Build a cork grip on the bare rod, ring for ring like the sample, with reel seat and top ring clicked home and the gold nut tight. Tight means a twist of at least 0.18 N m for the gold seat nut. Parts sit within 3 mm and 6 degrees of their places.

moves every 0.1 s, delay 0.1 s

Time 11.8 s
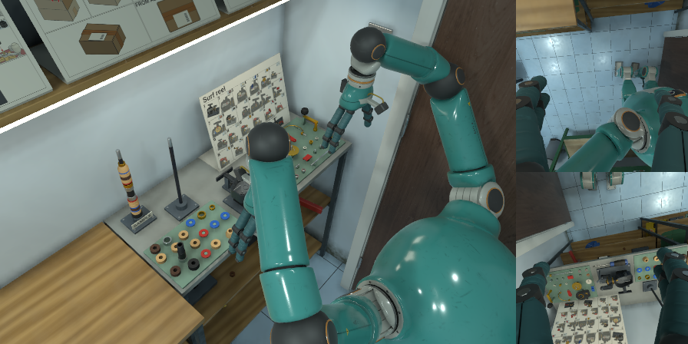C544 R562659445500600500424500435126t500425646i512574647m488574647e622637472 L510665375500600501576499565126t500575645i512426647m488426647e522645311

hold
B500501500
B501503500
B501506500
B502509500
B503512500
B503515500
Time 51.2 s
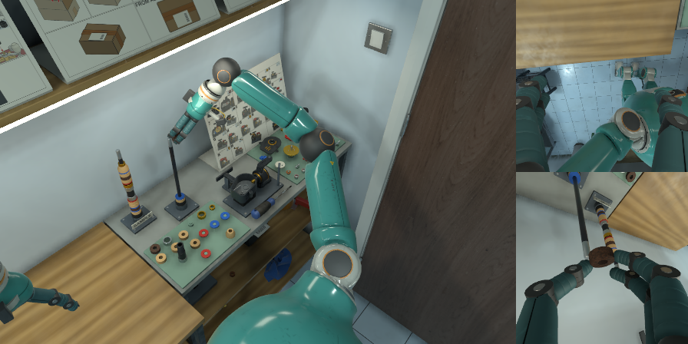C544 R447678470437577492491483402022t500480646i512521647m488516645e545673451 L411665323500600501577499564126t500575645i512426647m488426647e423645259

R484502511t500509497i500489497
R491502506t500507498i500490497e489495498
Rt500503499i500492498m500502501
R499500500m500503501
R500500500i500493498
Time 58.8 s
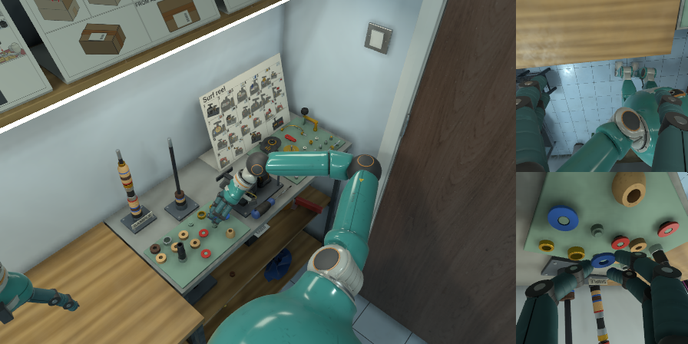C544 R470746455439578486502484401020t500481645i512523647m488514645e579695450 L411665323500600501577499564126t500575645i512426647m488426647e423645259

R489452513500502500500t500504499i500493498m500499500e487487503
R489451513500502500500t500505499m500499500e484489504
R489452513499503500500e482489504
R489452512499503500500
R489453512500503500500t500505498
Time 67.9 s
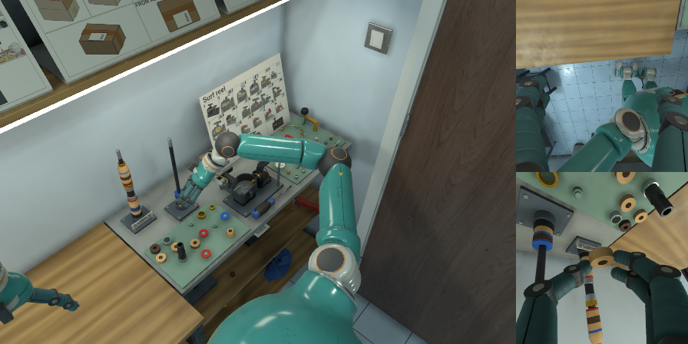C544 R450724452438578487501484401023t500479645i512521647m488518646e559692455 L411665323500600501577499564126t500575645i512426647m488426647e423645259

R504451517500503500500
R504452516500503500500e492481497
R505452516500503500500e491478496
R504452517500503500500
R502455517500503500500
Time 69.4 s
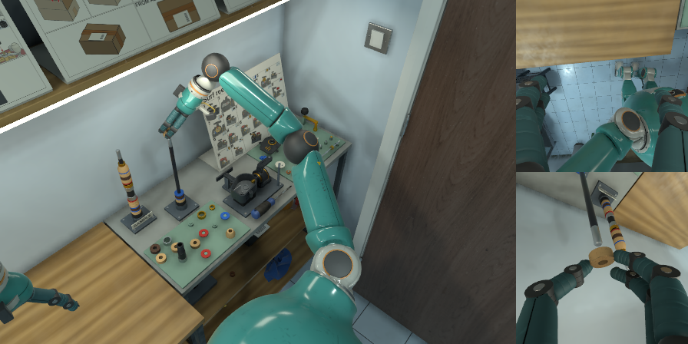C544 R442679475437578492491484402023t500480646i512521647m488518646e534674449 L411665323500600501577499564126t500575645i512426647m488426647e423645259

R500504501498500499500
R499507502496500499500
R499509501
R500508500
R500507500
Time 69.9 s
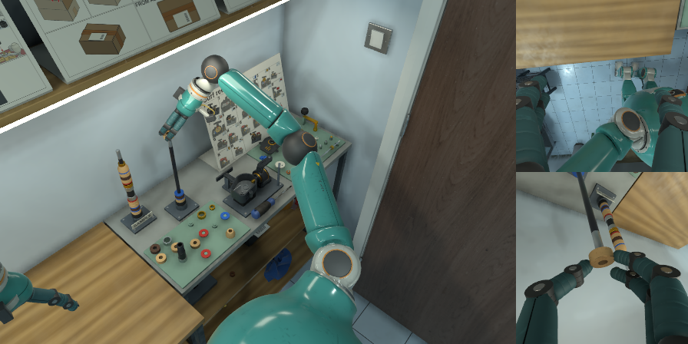C544 R441682475438578490491480402023t500480646i512521647m488518646e533675450 L411665323500600501577499564126t500575645i512426647m488426647e423645259

R500508500e504501502
R500514500
R500520500
R500528501
R500532501
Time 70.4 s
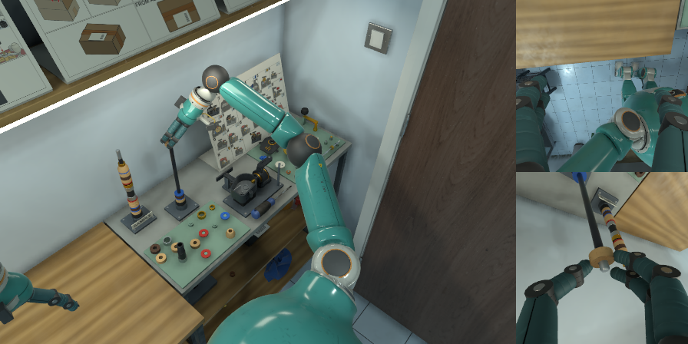C544 R441690475438578490491480402023t500480646i512521647m488518646e536678451 L411665323500600501577499564126t500575645i512426647m488426647e423645259

R500535500
R500535500e511516505
R500536500e511515504
R500536500e509514503
R500536500
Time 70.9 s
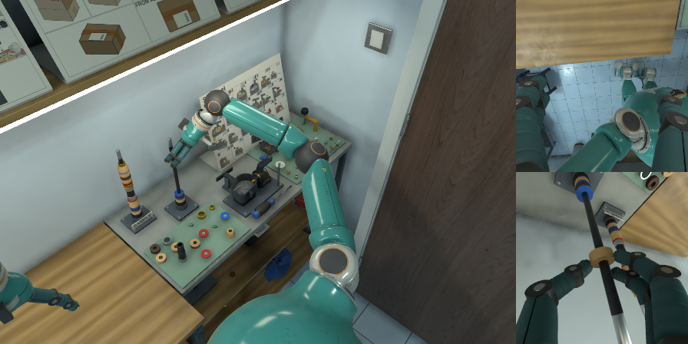C544 R441709475438578490491480402023t500480646i512522647m488518646e543687454 L411665323500600501577499564126t500575645i512426647m488426647e423645259

R500535500
R500535500
R500535500
R500535500
R500533500e503511501
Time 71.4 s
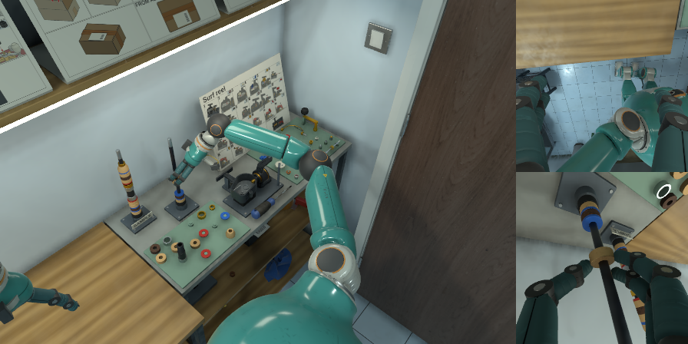C544 R441729475438578490491480402023t500480646i512522647m488518646e546697456 L411665323500600501577499564126t500575645i512426647m488426647e423645259

R500527500
R500518501t500503499i500495499
R500511500t500501500i500498500
R500504500t500499500i500501500m500501500
Rt500498500i500502500m500503500
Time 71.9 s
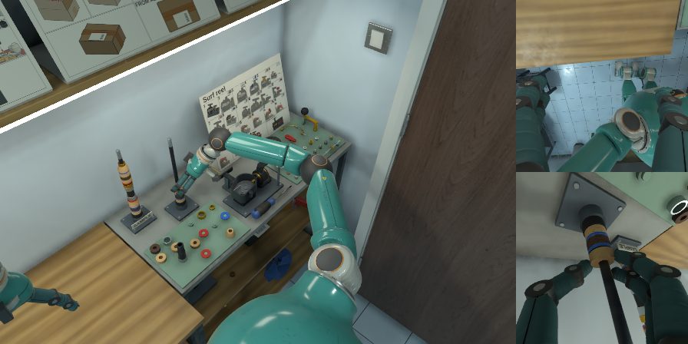C544 R441740475438578490491480402023t500480646i512522647m488518646e548701456 L411665323500600501577499564126t500575645i512426647m488426647e423645259

R500501500t500496500i500503500m500504500
Rt500495500i500504500m500505500
Rt500495500m500505501
Ri500501500m500505501
hold
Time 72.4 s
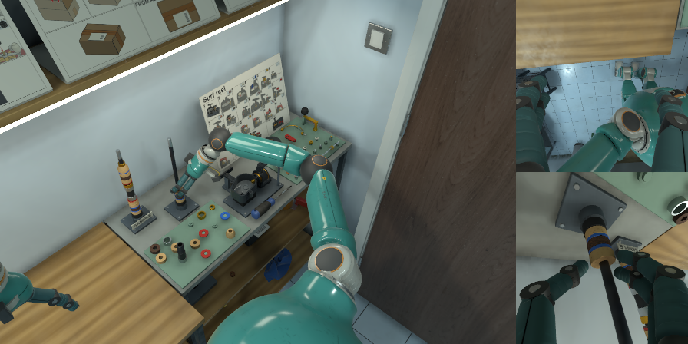C544 R441740475438578490491480402034t500474646i512527647m488523646e548702456 L411665323500600501577499564126t500575645i512426647m488426647e423645259

R504499500i500500499
R511499501
R520499501
R528498500
R526500491500499500500
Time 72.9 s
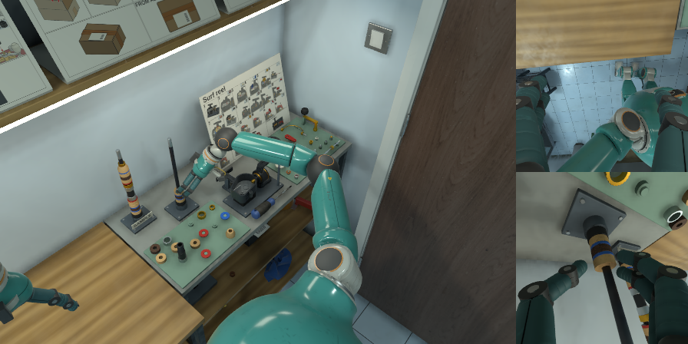C544 R448740475438578490491480402036t500473646i512526646m488526647e552701456 L411665323500600501577499564126t500575645i512426647m488426647e423645259

R517504478500496500500
R509509465501493500500
R505512455501491500500e513499498
R504513451501491500500e510497498
R504513450501490500500
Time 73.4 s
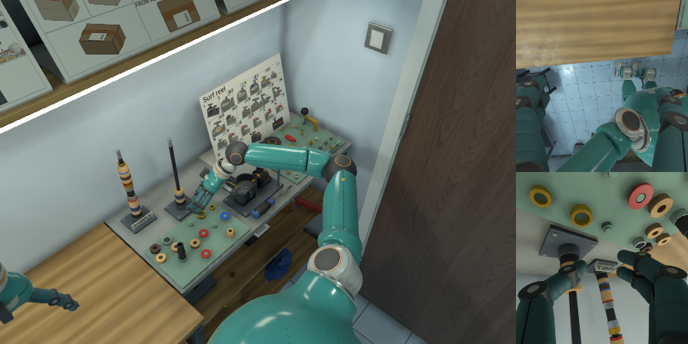C544 R455744458439578484502482402036t500473646i512526646m488526647e564701455 L411666323500600501577499564126t500575645i512426647m488426647e423645259

R503511454501491501500
R503512460500492500500
R502508471500494500500
R501505480500496500500
R501502490500498500500
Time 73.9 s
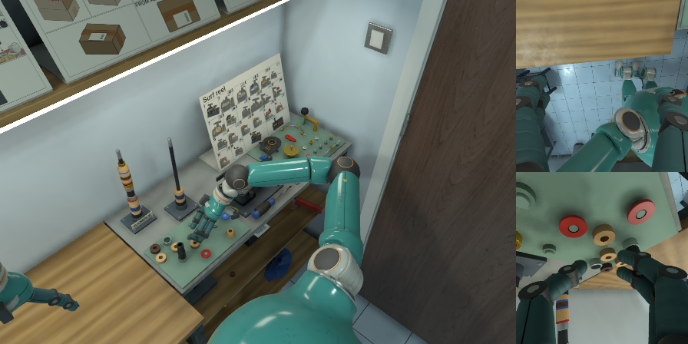C544 R458749437441578478515484403036t500473646i512526646m488526647e567702454 L411665323500600501577499564126t500575645i512426647m488426647e423645259

R500501496
hold
hold
R500504501
R499508501
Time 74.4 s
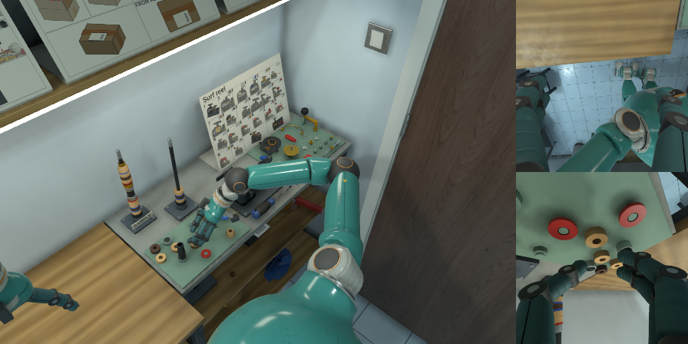C544 R458750435442578477517484403036t500473646i512526646m488526647e567702454 L411665323500600501577499564126t500575645i512426647m488426647e423645259

R499511500
R499513500
R500514500
R500512500t500505500i500496500m500496500
R500508500t500506500m500495500
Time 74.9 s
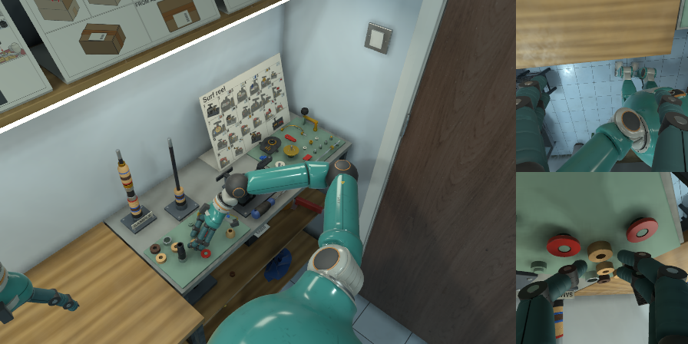C544 R457756435442578477517483403036t500473646i512526646m488526647e566705455 L411665323500600501577499564126t500575645i512426647m488426647e423645259

R500504500i500496500m500495500
Rt500504500i500496500m500496500
Rt500502499i500499500m500499499
Rt500506498i500497499m500497499
Rt500510496i500494498m500494498
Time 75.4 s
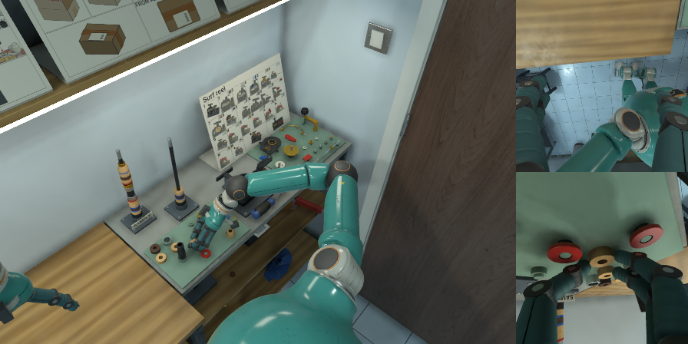C544 R457758435441578477517484403026t500478646i512523646m488520646e566706455 L411665323500600501577499564126t500575645i512426647m488426647e423645259

R500500499t500508498i500495499m500496499
R500495500t500503499i500496499m500499500e500494500
R500488501t500501500
R499479502500501500500
R499470504500503500500t500503499i500494498
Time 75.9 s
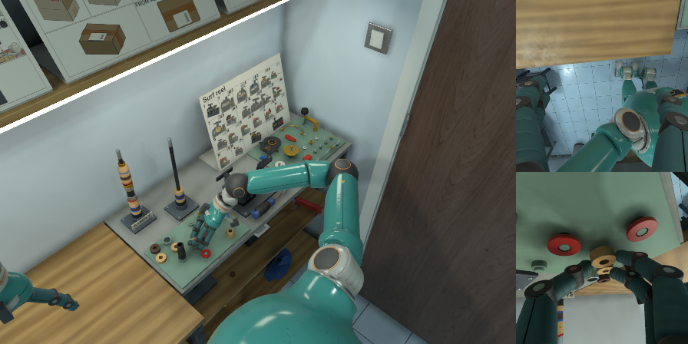C544 R457754435442578477516483403023t500481645i512523646m488517646e566704455 L411665323500600501577499564126t500575645i512426647m488426647e423645259

R499461511500504500500
R499455518500504500500
R498452521500505500500
R498452522500505500500e497481499 Le500501500
R499452523500505500500e494482499
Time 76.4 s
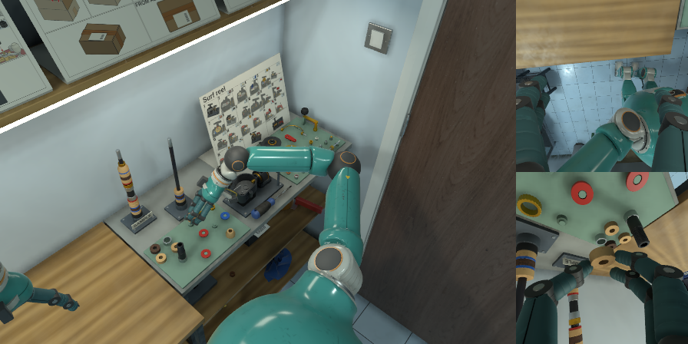C544 R456731444440578482508484402023t500480645i512523646m488517646e566696454 L411665323500600501577499564126t500575645i512426647m488426647e423645259

R499452523500505500500e492483499
R498452522500505500500e491483499
R498452522500505500500
R498452523500505500500
R498452523500505500500
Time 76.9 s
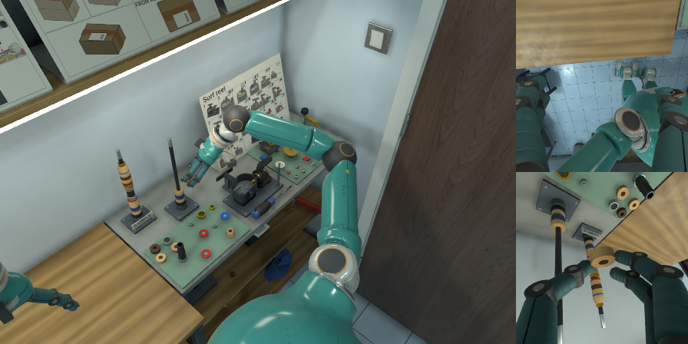C544 R455704456439578487499483401023t500480645i512523646m488517646e562687454 L411665323500600501577499564126t500575645i512426647m488426647e423645259

R498453522500505500500t500504499m500499500
R496455521500505500500e480480496
R491464521t500503499i500495499
R485474520501502500500
R478487518t500504499i500494499
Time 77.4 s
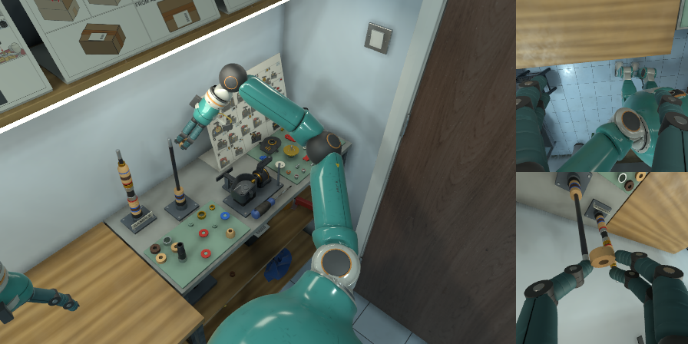C544 R452681469438578491492483402022t500480645i512523646m488516646e549677452 L411665323500600501577499564126t500575645i512426647m488426647e423645259

R475494515t500506498i500493498m500499499
R479499511t500507498i500492498m500498499
R485501507t500505498i500493498
R493501503t500504499m500500501
R498501501t500502500i500494499m500502501
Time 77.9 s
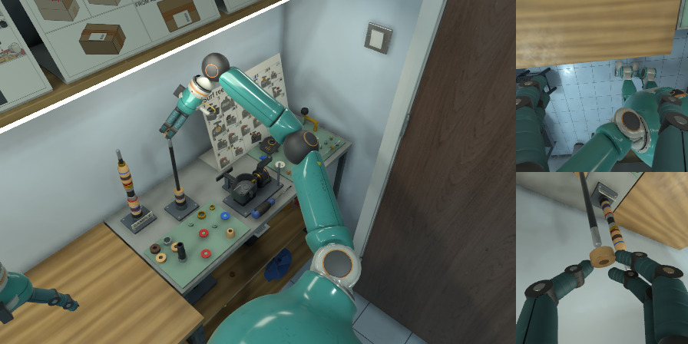C544 R441679474438578492491483402021t500481645i512523646m488515645e534674449 L411665323500600501577499564126t500575645i512426647m488426647e423645259

hold
Rt500503499
Rt500505499m500499500
R499502501498500500500
R499505503497500500500
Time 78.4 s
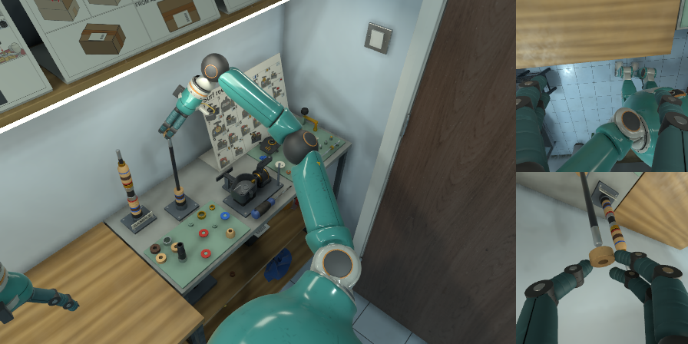C544 R441679475438578493491483402022t500480646i512522647m488516646e534674449 L411665323500600501577499564126t500575645i512426647m488426647e423645259

R499505502498500500500
R500505501
R500505499
R500506500
R500508500
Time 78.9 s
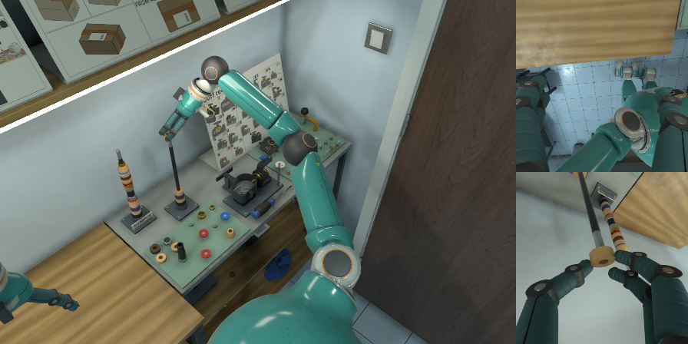C544 R441682475438578491491481402021t500480646i512522647m488515646e533675450 L411665323500600501577499564126t500575645i512426647m488426647e423645259

R500510500
R500514501
R500520500e509507504
R500527500
R500531501
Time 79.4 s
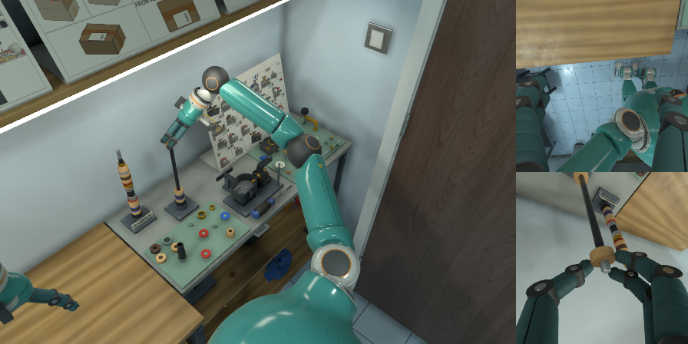C544 R441690475438578491491481402021t500481646i512523647m488515646e536679452 L411665323500600501577499564126t500575645i512426647m488426647e423645259

R500533501
R500533500
R500533500
R500533500
R500533500
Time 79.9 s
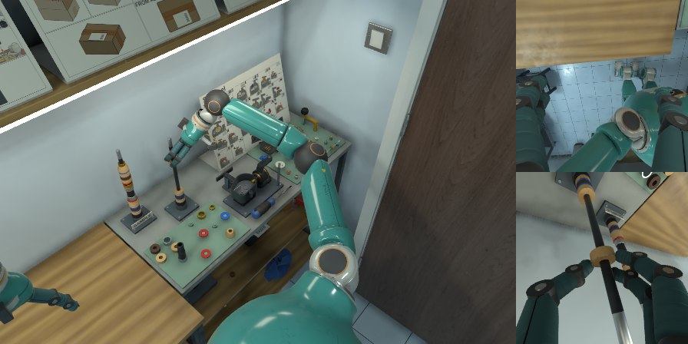C544 R441709475438578491491481402021t500481646i512523647m488515646e542688454 L411665323500600501577499564126t500575645i512426647m488426647e423645259

R500533500e505512503
R500533500e506511502
R500533500
R500532500
R500530501500500499500
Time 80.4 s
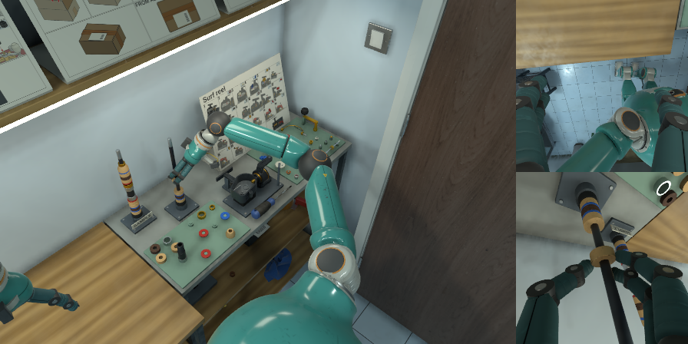C544 R441727475438578490491481402021t500481646i512523647m488515646e546696456 L411665323500600501577499564126t500575645i512426647m488426647e423645259

R500524500t500503499i500492498
R500517500t500502499i500494498
R500510500t500501500i500498500
R500504500t500499500i500501500m500501500
Rt500498500i500503500m500503500
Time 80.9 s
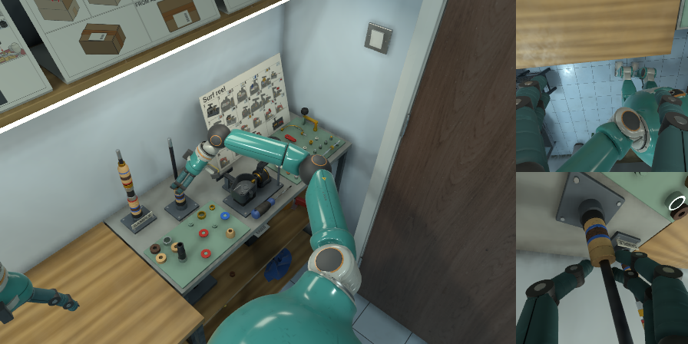C544 R441737475438578490491481402022t500481646i512523647m488515646e547702456 L411665323500600501577499564126t500575645i512426647m488426647e423645259

Rt500497500i500504500m500504500
Rt500496500i500504500m500505500
Rt500493500i500504500m500508501
R500500500t500495500i500501500m500507501
Ri500498500
R503500500
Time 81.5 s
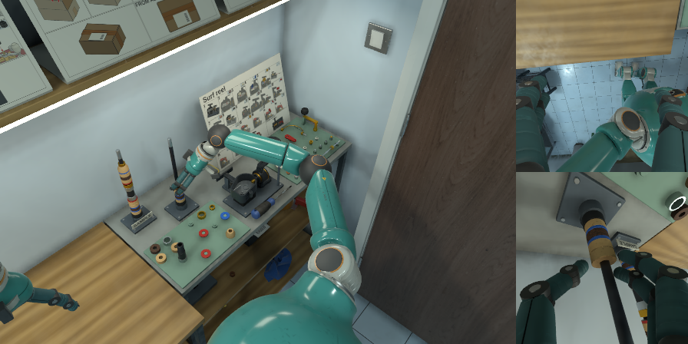C544 R441737475438578490491481402035t500474646i512529647m488523646e547702456 L411665323500600501577499564126t500575645i512426647m488426647e423645259

R507499501m500502500
R515498501
R524498502
R527500497e528494498
R525505487
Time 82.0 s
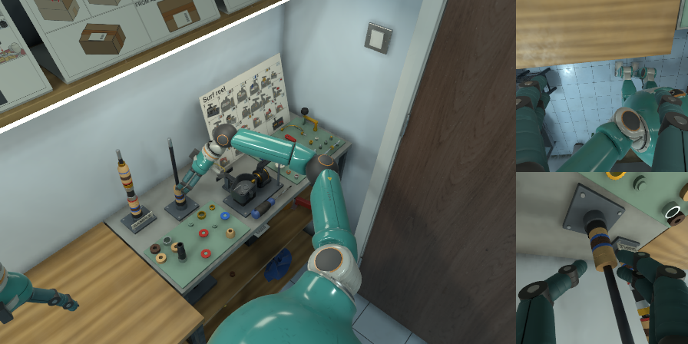C544 R447736476438578491491481402036t500473646i512526647m488526646e553701456 L411665323500600501577499564126t500575645i512426647m488426647e423645259

R520510476
R515514466501500500500
R512517461
R512518459501499501500
R511516462501499501500
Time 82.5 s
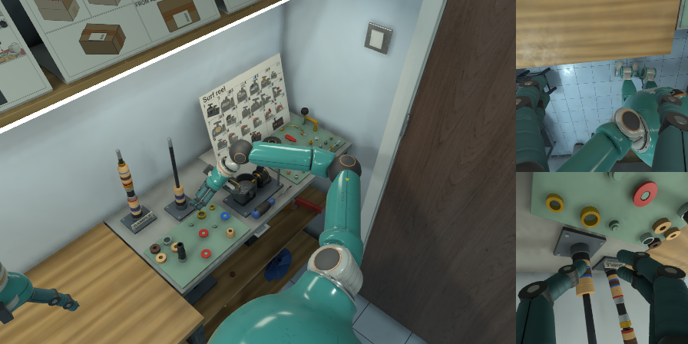C544 R458742462438578492490482402036t500473646i512526647m488526646e568700454 L411665323500600501577499564126t500575645i512426647m488426647e423645259

R509513467501500500500e513494496
R507510475e508494497
R504507484e504499499 Le499501500
R502505491
hold
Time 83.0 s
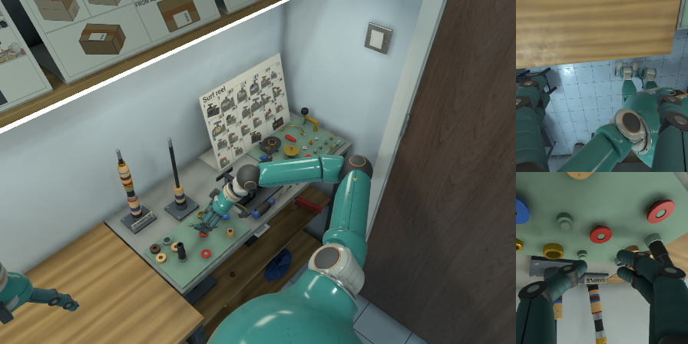C544 R463749446437578493491484402036t500473646i512526647m488526646e574698452 L411665323500600501577499564126t500575645i512426647m488426647e423645259

hold
hold
R500501500
R500503500
R500506500
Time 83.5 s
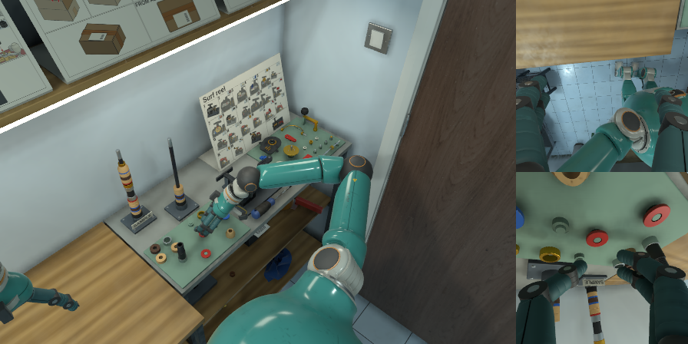C544 R463749445438578492491483402036t500473646i512526647m488526646e575698452 L411665323500600501577499564126t500575645i512426647m488426647e423645259

R500510500
R500513500
R499514500
R499513500
R500511500t500506500i500494500m500495500
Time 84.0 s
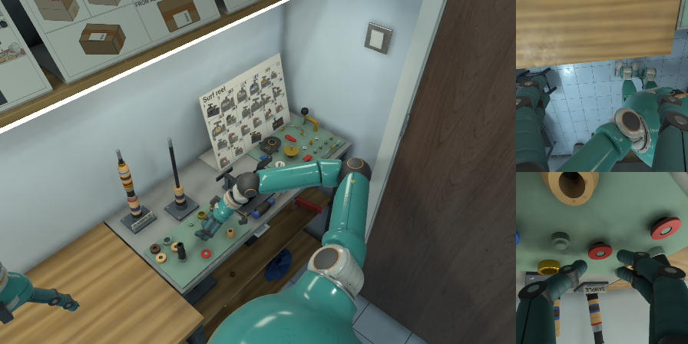C544 R463756445438578492491483402036t500473646i512526647m488526646e574701453 L411665323500600501577499564126t500575645i512426647m488426647e423645259

R501506500
R500503500t500506499
Rt500502499i500499499m500499500
R500501500500500500500t500505499i500496499m500498500
Rt500508498i500493498m500495499
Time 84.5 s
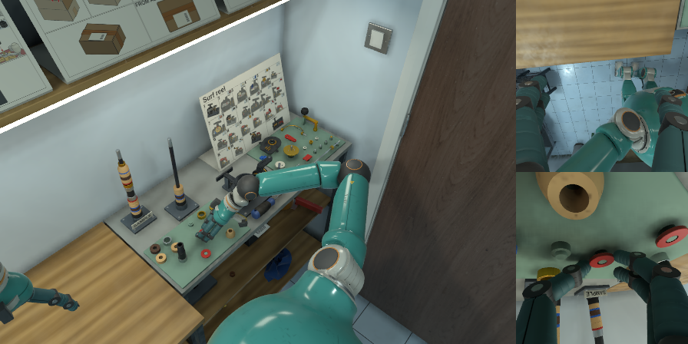C544 R463758445437578493491484402027t500478645i512522647m488522646e574702453 L411665323500600501577499564126t500575645i512426647m488426647e423645259

Rt500511496i500491497m500493497
R500498500t500505498i500494498m500498499
R500493500t500502499i500495499m500501500
R500484500
R499476501
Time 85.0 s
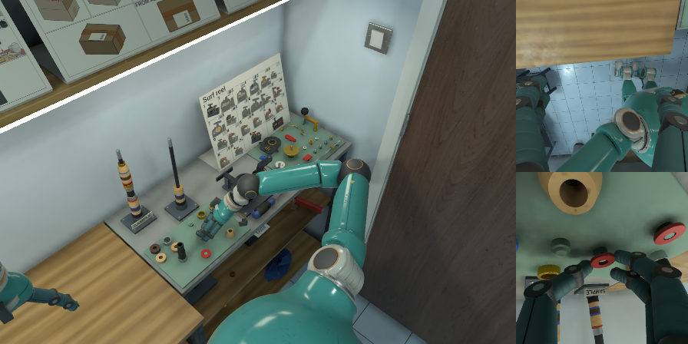C544 R463756445438578493491483402023t500480645i512522647m488518645e574702453 L411665323500600501577499564126t500575645i512426647m488426647e423645259

R498467505t500503499i500494498
R497460511
R495455515
R494453517e492485501 Le501500500
R494452517e491485501
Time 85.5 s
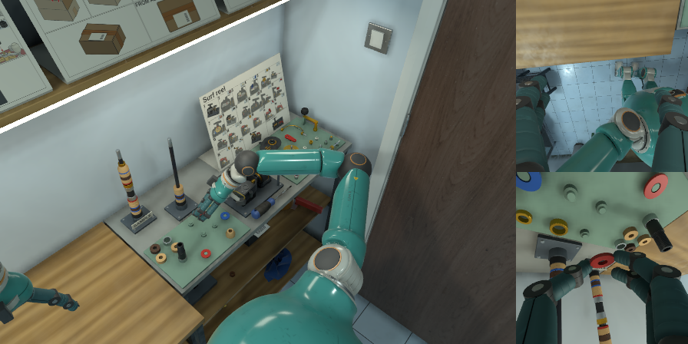C544 R462735450438578493491484402024t500480645i512521646m488519645e573696452 L411665323500600501577499564126t500575645i512426647m488426647e423645259

R495452518e487488502
R494453518e485488502
R494453517
R494452517
R494452517
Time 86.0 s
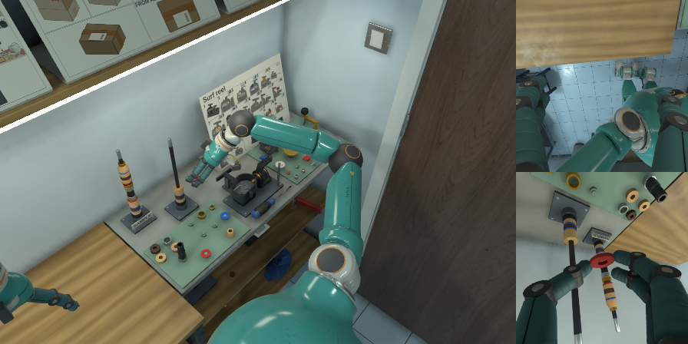C544 R458708460438578493491484402024t500480645i512521646m488519645e566688453 L411665323500600501577499564126t500575645i512426647m488426647e423645259

R494454518500500500500
R494455518e474481499
R490461516t500504499e473480497
R484470515
R478482515t500505499i500494499m500499500
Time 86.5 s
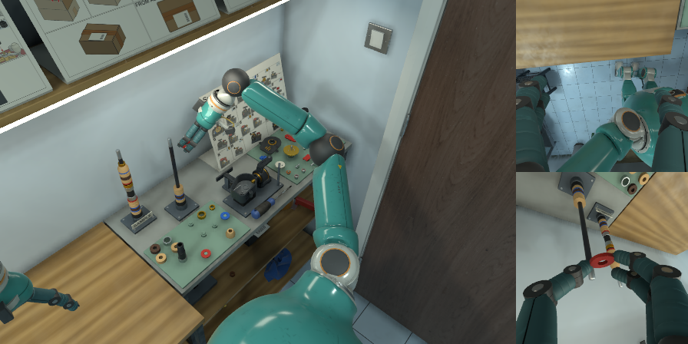C544 R454685469438578492492483402024t500480645i512521646m488519645e552679453 L411665323500600501577499564126t500575645i512426647m488426647e423645259

R474491513t500504499
R476498510
R482501506t500505499i500493498
R490501504t500504499
Rt500503499i500494498m500501500
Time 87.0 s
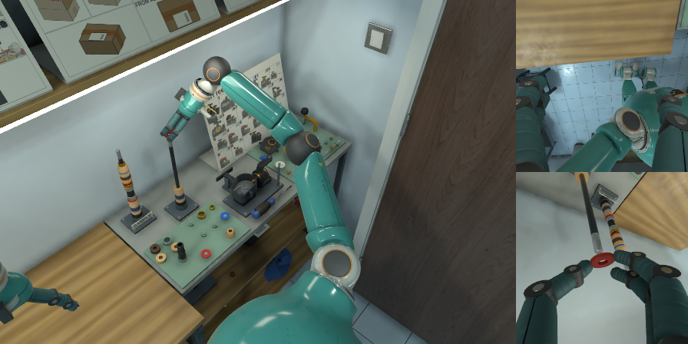C544 R442681474438578492491484402023t500480645i512522647m488518645e535676450 L411665323500600501577499564126t500575645i512426647m488426647e423645259

hold
hold
R499503501497500500500
R498506502495500499500
R498507501
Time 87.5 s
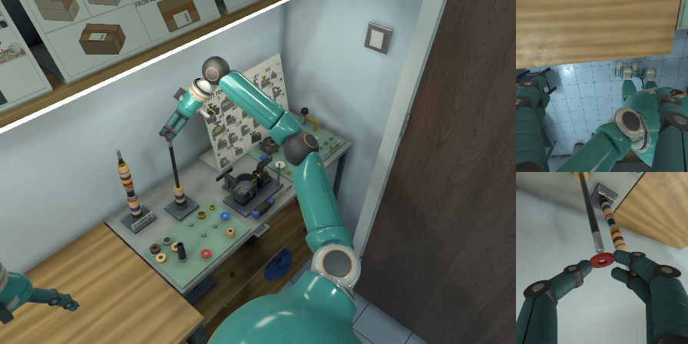C544 R441682475438578490491481402024t500479645i512521647m488519645e534676450 L411665323500600501577499564126t500575645i512426647m488426647e423645259

R500507500
R500508500
R500509500
R500515501
R500522501
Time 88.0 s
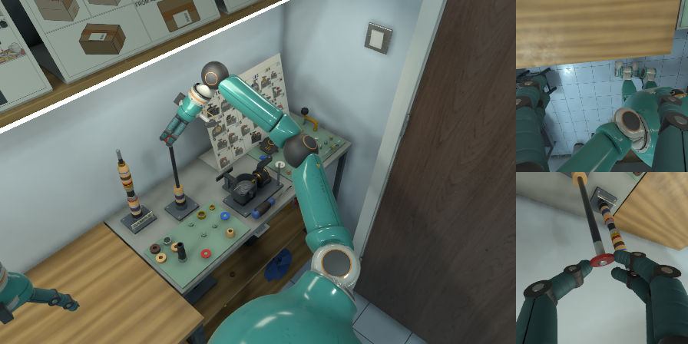C544 R441687475438578489491480402024t500480645i512521647m488519645e534678451 L411665323500600501577499564126t500575645i512426647m488426647e423645259

R500528501
R500533501e514516505
R500536501i500493498e513516505
R500537500t500504499i500492498m500499500e512517505
R500537501t500503499i500493498e509516504
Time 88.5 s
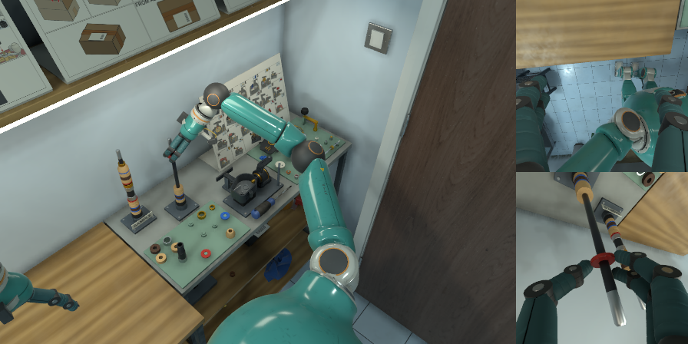C544 R441704475438578489491480402023t500480645i512522647m488519645e540686454 L411665323500600501577499564126t500575645i512426647m488426647e423645259

R500537501m500500501
R500536500m500500501
R500536500t500504499i500492498m500499500
R500535500t500502499i500493498m500500499
R500534500
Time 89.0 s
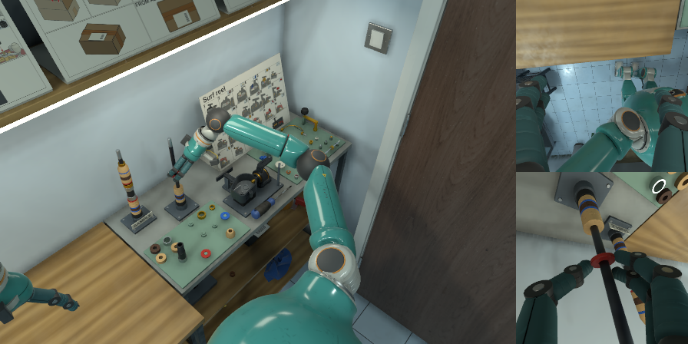C544 R441724475438578489491480403023t500480645i512522647m488518646e545696456 L411665323500600501577499564126t500575645i512426647m488426647e423645259

R500527500t500502500m500501500
R500519501t500502500i500495499
R500511501t500501500i500498500m500500501e501501500
R500505500t500499500i500501500m500501500
R500501500t500498500i500502500m500502500
